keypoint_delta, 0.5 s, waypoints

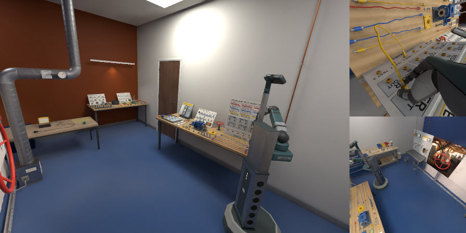R 1187 651 1904, 64 75 16, -64 42 64, 8, tips 18 31 124, 16 64 126, 7 45 63. Base. Camera 1711, 2 28 96, 100 -5 0

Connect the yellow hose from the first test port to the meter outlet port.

R488501488501500498496501506t498499500i500500500m500499509 B500500500
